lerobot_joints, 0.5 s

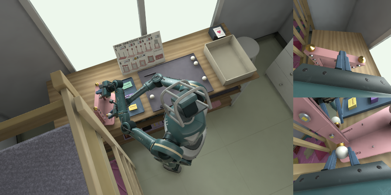R joints 63 11 -85 70 43 -37 55, 599 82 100, 54 49 -68, 41 -86 -30, 35. L joints 75 -9 -58 54 4 -91 73, 687 15 326, 73 34 -59, 46 -89 6, 0. Torso joints 421. Base. Camera -21 467 1800, 22 -35 -91, -90 -43 -6
{"right_j1.pos": 63.2, "right_j2.pos": 10.9, "right_j3.pos": -85.5, "right_j4.pos": 70.4, "right_j5.pos": 43.2, "right_j6.pos": -37.3, "right_j7.pos": 54.7, "right_grip.pos": 31, "left_j1.pos": 75.5, "left_j2.pos": -8.6, "left_j3.pos": -58.1, "left_j4.pos": 53.8, "left_j5.pos": 4.4, "left_j6.pos": -90.8, "left_j7.pos": 73.4, "left_grip.pos": 0, "t1.pos": 421.3, "forward.pos": 0.0, "left.pos": 0.0, "turn_left.pos": 0.0}

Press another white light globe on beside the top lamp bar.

{"right_j1.pos": 64.1, "right_j2.pos": 9.8, "right_j3.pos": -86.4, "right_j4.pos": 67.8, "right_j5.pos": 45.3, "right_j6.pos": -36.2, "right_j7.pos": 51.0, "right_grip.pos": 1, "left_j1.pos": 76.0, "left_j2.pos": -8.8, "left_j3.pos": -59.0, "left_j4.pos": 52.7, "left_j5.pos": 4.1, "left_j6.pos": -90.6, "left_j7.pos": 71.0, "left_grip.pos": 0, "t1.pos": 421.3, "forward.pos": 0.0, "left.pos": -0.1, "turn_left.pos": 0.0}
